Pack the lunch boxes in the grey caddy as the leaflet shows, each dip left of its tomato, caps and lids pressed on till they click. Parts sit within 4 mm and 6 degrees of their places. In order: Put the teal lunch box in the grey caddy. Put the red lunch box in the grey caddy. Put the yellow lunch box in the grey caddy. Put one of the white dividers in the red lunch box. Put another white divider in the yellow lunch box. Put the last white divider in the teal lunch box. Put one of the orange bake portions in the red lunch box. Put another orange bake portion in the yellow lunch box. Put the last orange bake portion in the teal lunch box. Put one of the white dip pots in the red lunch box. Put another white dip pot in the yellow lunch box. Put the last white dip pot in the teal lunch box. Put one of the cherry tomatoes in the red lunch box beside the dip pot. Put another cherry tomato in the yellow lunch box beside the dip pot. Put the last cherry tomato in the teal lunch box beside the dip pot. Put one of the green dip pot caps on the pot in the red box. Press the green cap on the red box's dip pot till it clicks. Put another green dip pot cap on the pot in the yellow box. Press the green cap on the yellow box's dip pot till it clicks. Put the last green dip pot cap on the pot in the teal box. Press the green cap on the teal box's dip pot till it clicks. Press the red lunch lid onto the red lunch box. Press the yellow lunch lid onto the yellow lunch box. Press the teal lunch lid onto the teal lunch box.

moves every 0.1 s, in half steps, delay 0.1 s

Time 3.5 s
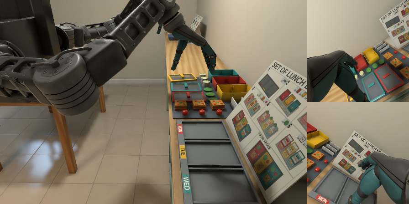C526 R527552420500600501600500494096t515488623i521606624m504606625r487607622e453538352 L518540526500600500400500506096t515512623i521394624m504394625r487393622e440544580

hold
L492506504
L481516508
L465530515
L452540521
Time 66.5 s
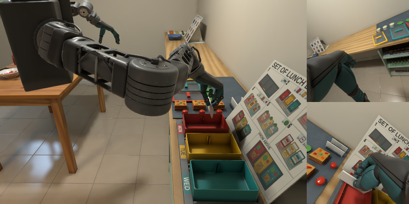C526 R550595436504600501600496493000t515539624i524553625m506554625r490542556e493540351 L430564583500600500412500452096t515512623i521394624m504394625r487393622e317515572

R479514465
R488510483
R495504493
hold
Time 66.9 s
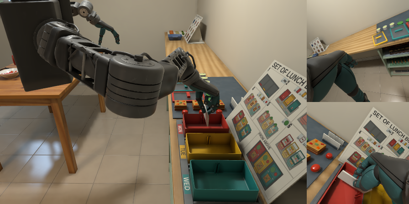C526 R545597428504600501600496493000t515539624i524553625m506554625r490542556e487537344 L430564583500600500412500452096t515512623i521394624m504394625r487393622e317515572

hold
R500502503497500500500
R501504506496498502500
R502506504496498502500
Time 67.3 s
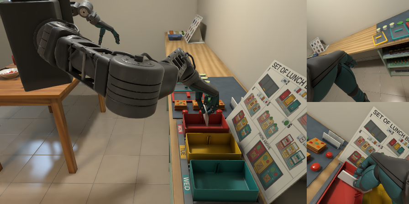C526 R544597428504600499600496493000t515539624i524553625m506554625r490542556e487537344 L430564583500600500412500452096t515512623i521394624m504394625r487393622e317515572

R502510501
R500520500
R500530500
R500540500
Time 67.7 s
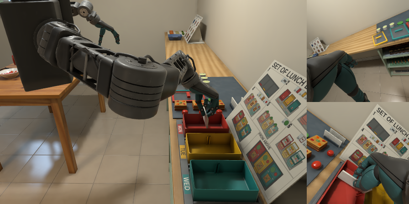C526 R545601429503600498600497493000t515539624i524553625m506554625r490542556e488538346 L430564583500600500412500452096t515512623i521394624m504394625r487393622e317515572

R500546500
R500540500
R500528500
R500514500
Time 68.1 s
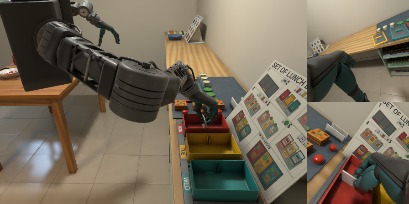C526 R545609429503600498600497493000t515539624i524553625m506554625r490542556e488541347 L430564583500600500412500452096t515512623i521394624m504394625r487393622e317515572

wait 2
R500502500t502509497i498495498m500496498r500501500
R500500500t501503499i499498499m500498499
Rt500499500i500501500m500501500r500499500
Rt500497500i501503500m500503500r500499500
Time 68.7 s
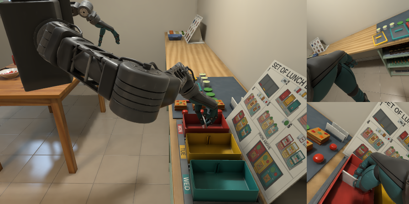C526 R545610429503600498600497493000t515539624i524554625m506554625r490543556e489541347 L430564583500600500412500452096t515512623i521394624m504394625r487393622e317515572

R500500500t500495500i501505500m500505500
R500496500t500494500i500507500m500507500r500499504
R502484501t500496500m500505500r500499505
R503468503t500499500i499503500r500499505
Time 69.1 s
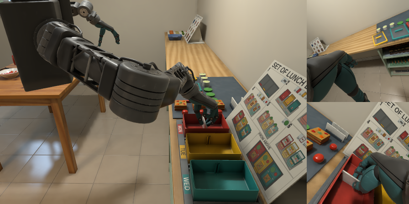C526 R545610429503600498600497493010t515534624i524559625m506559625r490542557e489541347 L430564583500600500412500452096t515512623i521394624m504394625r487393622e317515572

R513454513r500499506
R525448526
R545456547e535508539
R561472565e549516560
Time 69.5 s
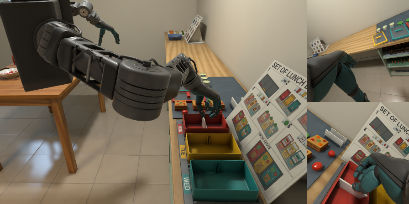C526 R547601431503600498600497493014t515532624i524562625m506561625r490540565e490541348 L430564583500600500412500452096t515512623i521394624m504394625r487393622e317515572

R572484576502500501500r500500501e555518578
R573494578
R575498576
R576502575502498501500
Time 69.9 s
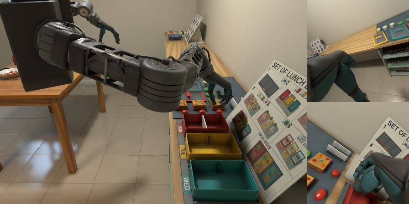C526 R562597446502600499600498493014t515532624i524562625m506562625r490540566e501544364 L430564583500600500412500452096t515512623i521394624m504394625r487393622e317515572

R580500573
R584500565
R588500556e523498589
R589502546501500498500
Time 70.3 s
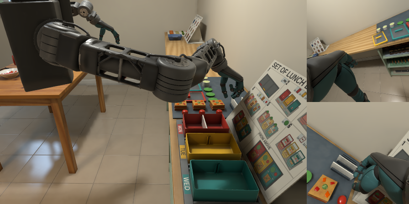C526 R577597460500600500600500494014t515532624i524562625m506562625r490540566e509548383 L430564583500600500412500452096t515512623i521394624m504394625r487393622e317515572

R581512530
R567524516503498500500
R545530505
R526528500
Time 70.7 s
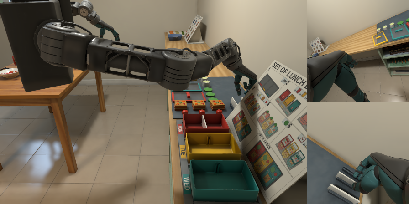C526 R596599469500600501600501495014t515532624i524562625m506562625r490540566e512548400 L430564583500600500412500452096t515512623i521394624m504394625r487393622e317515572

R511518499
hold
R502502501
hold
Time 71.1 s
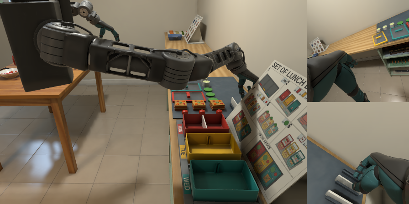C526 R600603469500600501600500495014t515532624i524562625m506562625r490540566e512549404 L430564583500600500412500452096t515512623i521394624m504394625r487393622e317515572

hold
R497510500
R496520499
R496526499
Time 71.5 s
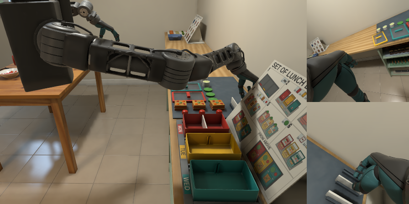C526 R600603469500600501600500495014t515532624i524562625m506562625r490540566e511549404 L430564583500600500412500452096t515512623i521394624m504394625r487393622e317515572

R497526500
R500524500
R502518501
R500510500
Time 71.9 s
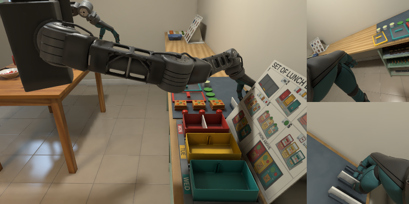C526 R599609469500600501600500495014t515532624i524562625m506562625r490540566e511552404 L430564583500600500412500452096t515512623i521394624m504394625r487393622e317515572

hold
hold
hold
Rt500505500i500496500m500495500
hold
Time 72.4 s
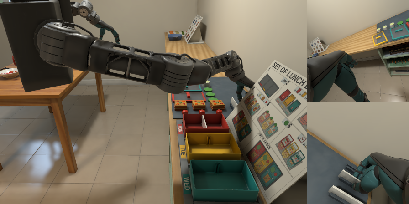C526 R599611469500600501600500495014t515532624i524562625m506562625r490540566e511552405 L430564583500600500412500452096t515512623i521394624m504394625r487393622e317515572

Rt500505500i500496500m500495500
Rt500505500i500496500m500495500
Rt500505500i500496500m500495500
Rt500502500i500496500m500499500
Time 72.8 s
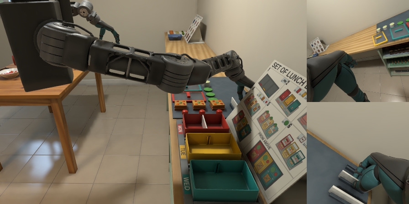C526 R599611469500600501600500495003t515538625i524557625m506556626r490540566e511552405 L430564583500600500412500452096t515512623i521394624m504394625r487393622e317515572

Rt500500499i500495500
Rt500506498i500499499m500496498
Rt501511497i499498499m500494498r500501498
Rt501516495i498496498m500493497r500500497
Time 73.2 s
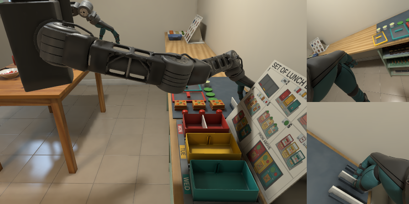C526 R599610469500600501600500495001t515538625i524554626m506555626r490540566e511552405 L430564583500600500412500452096t515512623i521394624m504394625r487393622e317515572

R500492500r500500497
R500476500t501513495r500500497
R496456499t501512496i499494498r500500497e506478487
R484440497m499492496r500500497e507472475
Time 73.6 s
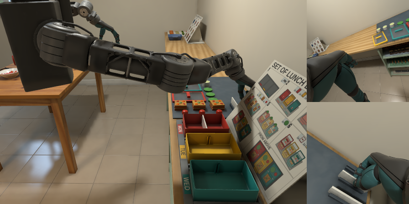C526 R599608469500600501600500495000t515540625i523555626m507555626r490540563e511551404 L430564583500600500412500452096t515512623i521394624m504394625r487393622e317515572

R461438491
R432450486r500501497
R410466481
R398482479500502500500
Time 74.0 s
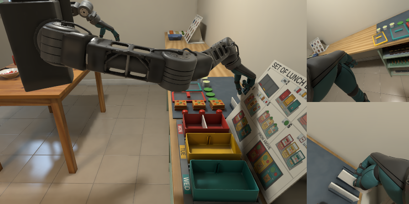C526 R591596468501600501600499495000t515540625i523555626m507554626r490541559e511547394 L430564583500600500412500452096t515512623i521394624m504394625r487393622e317515572

R400494468m499493497r500501498e484496428
R409500450e477492417
R423502430500500500500e469490411
R438504414e462486407
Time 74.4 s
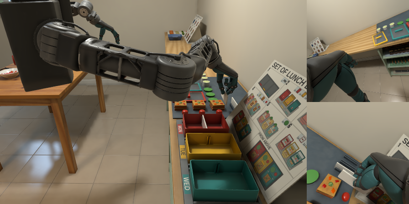C526 R570594461502600501600498494000t515540625i523555626m506554626r490542556e507546378 L430564583500600500412500452096t515512623i521394624m504394625r487393622e317515572

R452502404500502500500
R461502399
R467500398
R467500398
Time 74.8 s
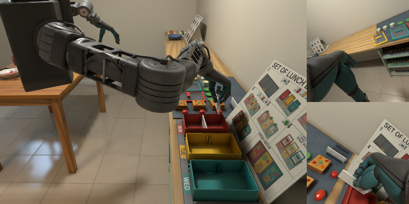C526 R559594441503600501600497493000t515540625i523555626m506554626r490542556e497542357 L430564583500600500412500452096t515512623i521394624m504394625r487393622e317515572

R467500398
R467500398498502499500
R468500400
R469502402
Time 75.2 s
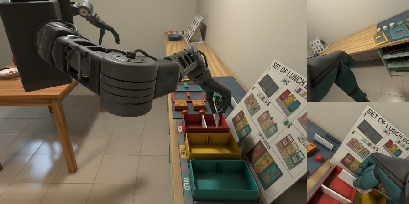C526 R551594419503600501600497493000t515540625i523555626m506554626r490542556e482534340 L430564583500600500412500452096t515512623i521394624m504394625r487393622e317515572

R471506409
R473508422
R479510440
R486514457
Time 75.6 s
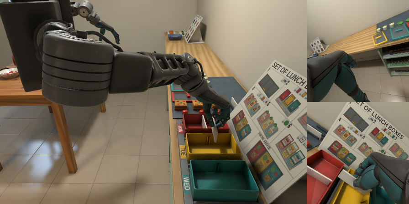C526 R545595400504600500600496493000t515540625i523555626m506554626r490542556e465523330 L430564583500600500412500452096t515512623i521394624m504394625r487393622e317515572

R492512475e481496495
R498506490
hold
hold
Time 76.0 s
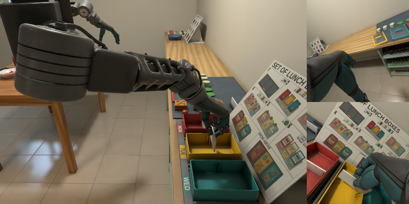C526 R542597394504600500600496493000t515540625i523555626m506554626r490542556e460521329 L430564583500600500412500452096t515512623i521394624m504394625r487393622e317516572

hold
R499502502498494496500
R497504503498488493500
R499506502
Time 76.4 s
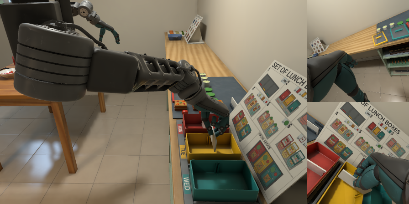C526 R542597394506600500600494496000t515540625i523555626m506554626r490542556e460521329 L430564583500600500412500452096t515512623i521394624m504394625r487393622e317516572

R500508500501498498500
R500518500
R500530500
R500542500
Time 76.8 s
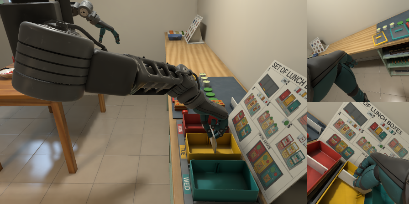C526 R542600394507600500600493498000t515540625i523555626m506554626r490542556e460521329 L430564583500600500412500452096t515512623i521394624m504394625r487393622e317516572

R500546500
R499538502
R500526500
hold
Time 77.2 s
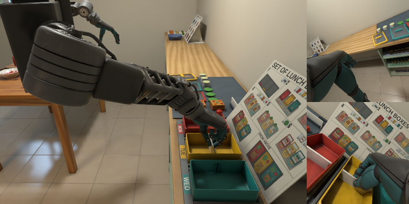C526 R542609394507600500600493498000t515540625i523555626m506554626r490542556e463523330 L430564583500600500412500452096t515512623i521394624m504394625r487393622e317516572

R500504500
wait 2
R500500500t501509497i499496498m500495497r500501500
Rt500503499i500499499m500498499
R503500500t500499500i500501500m500501500r500499500
R502498501t500497500i500503500m500503500r500499500
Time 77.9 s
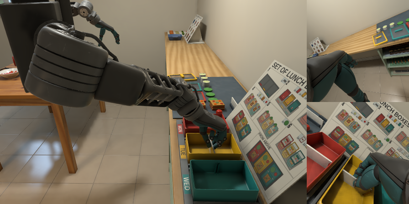C526 R543610394507600500600493498000t515540625i523555625m507554626r490543556e464523330 L430564583500600500412500452096t515512623i521394624m504394625r487393622e317516572

R500498500t500495500i500505500m500505500
R500496500t500493499i500506500m500507499r500499504
R500482500t500495499i500504500r500499505
R502468504t500498500m500502500r500499505
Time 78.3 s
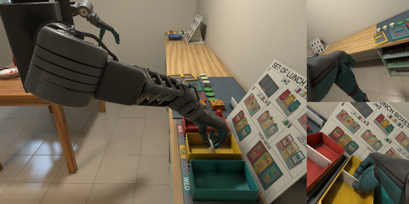C526 R543609394507600500600493498010t515534625i523560625m507559626r490542557e464523330 L430564583500600500412500452096t515512623i521394624m504394625r487393622e317516572

R510460526r500499506
R521462553
R531474579502502501500
R538486596
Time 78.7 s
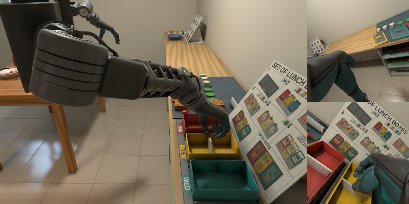C526 R544603398507600500600493498015t515532625i523562625m507561626r490540564e466524331 L430564583500600500412500452096t515512623i521394624m504394625r487393622e317516572

R542494604r500500501
R542498606499500502500e589550567
R542500606500500503500
R544498605500502503500
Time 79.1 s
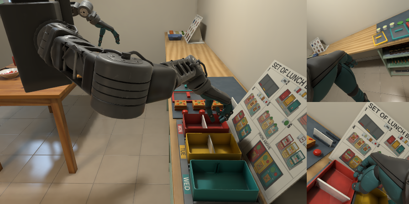C526 R553600421505600500600495497014t515532625i523562625m507561626r490540566e484536342 L430564583500600500412500452096t515512623i521394624m504394625r487393622e317515572

R543502602
R546498602
R550500600502500501500
R554500598500500503500e549518599
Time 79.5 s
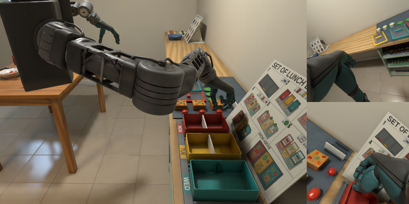C526 R563600443503600501600497496014t515532625i523562625m507561626r490540566e499545361 L430564583500600500412500452096t515512623i521394624m504394625r487393622e317515572

R562500592e543508602
R568498584500502500500
R570500562
R567506541502500501500
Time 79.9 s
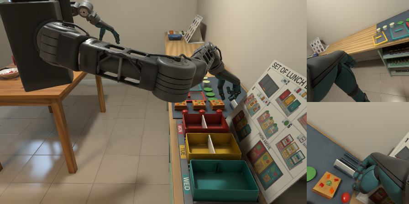C526 R575600461501600501600499496014t515532625i523562625m507561626r490540566e509548383 L430564583500600500412500452096t515512623i521394624m504394625r487393622e317515572

R554512523
R535518511
R517514504
hold
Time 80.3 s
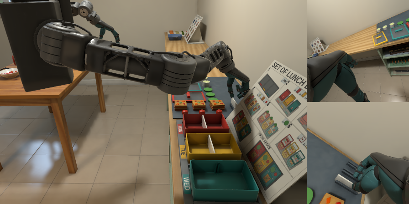C526 R588602470500600501600500495014t515532625i523562625m507561626r490540566e511549395 L430564583500600500412500452096t515512623i521394624m504394625r487393622e317515572

hold
R500500497
R498502499
R497510500
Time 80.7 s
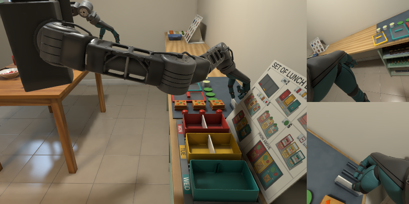C526 R589603470500600501600500495014t515532625i523562625m507561626r490540566e511549395 L430564583500600500412500452096t515512623i521394624m504394625r487393622e317515572

R497520500
R497526500
R498528499
R500526500
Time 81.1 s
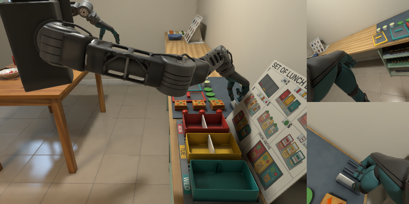C526 R588606470500600501600500495014t515532625i523562625m507561626r490540566e511551395 L430564583500600500412500452096t515512623i521394624m504394625r487393622e317515572

R500522500
hold
hold
R500500500
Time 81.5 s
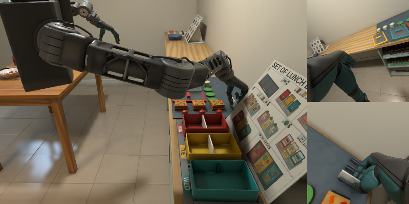C526 R588611470500600501600500495014t515532625i523562625m507561626r490540566e510553396 L430564583500600500412500452096t515512623i521394624m504394625r487393622e317515572

hold
Rt500506500i500495500m500494500
hold
Rt500506500i500495500m500494500
Rt500505500i500495500m500494500
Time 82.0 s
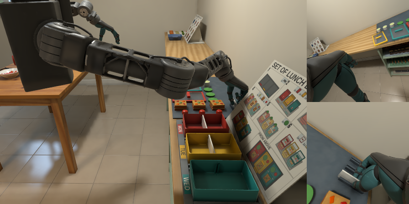C526 R588611470501600501600500495005t515537625i523557625m507556626r490540566e510553396 L430564583500600500412500452096t515512623i521394624m504394625r487393622e317515572

R500498500t500505500i500495500
R500484500t500500499i500495500m500499499
R500466500t500507498i500499499m499497498e505480497
R497446497t501512496i499498498m499495497r500501498
